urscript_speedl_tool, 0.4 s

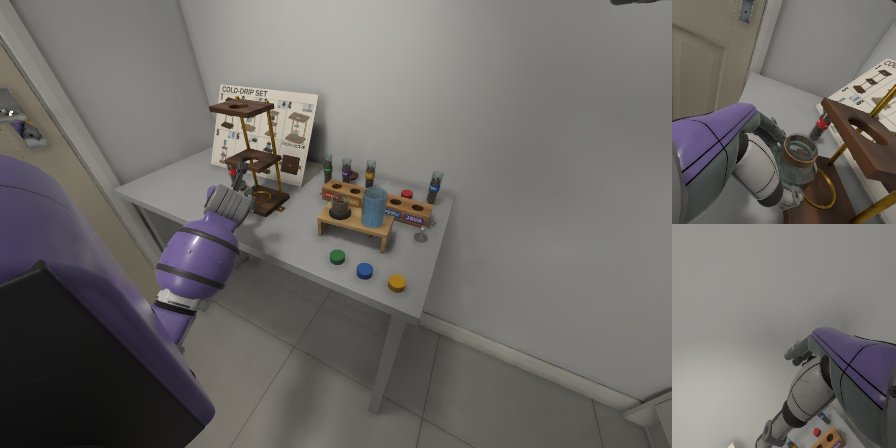R 148 -35 221, -37 13 92, 91 -15 39, 96, tips 15 -12 123, 21 106 124, 4 106 125, -13 107 122. L -266 380 596, 22 57 79, 97 -1 -26, 50, tips 15 -12 124, 24 -78 126, 7 -77 125, -10 -43 56. Base. Camera 450, 0 62 78, 100 0 0

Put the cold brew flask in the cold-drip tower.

speedl(in_tool([0.000, 0.000, 0.000, 0.00, 0.00, 0.00]), a=5) # right
rq_move(0) # right
set_thumb([0.000, 0.000, 0.000]) # right
set_index([0.000, 0.000, 0.000]) # right
set_middle([0.000, 0.000, 0.000]) # right
set_ring([0.000, 0.000, 0.000]) # right
speedl(in_tool([0.074, 0.002, 0.101, -0.01, -0.07, -0.02]), a=5) # left
rq_move(161) # left
set_thumb([0.003, -0.002, -0.002]) # left
set_index([0.000, 0.000, 0.000]) # left
set_middle([0.000, 0.000, 0.000]) # left
set_ring([0.000, -0.002, 0.000]) # left
set_base([0.000, 0.000, 0.000])
